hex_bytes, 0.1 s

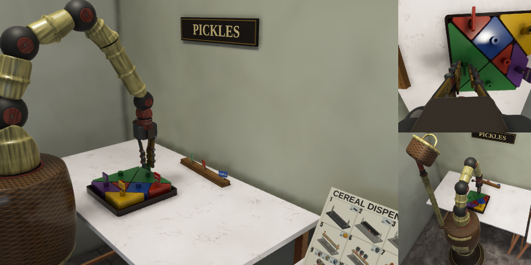R -233 641 1549, 0 100 0, -77 0 -64, 19. Base. Camera 757, 0 31 95, 100 1 0

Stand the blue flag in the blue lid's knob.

7FE800790800800800DB2800800800
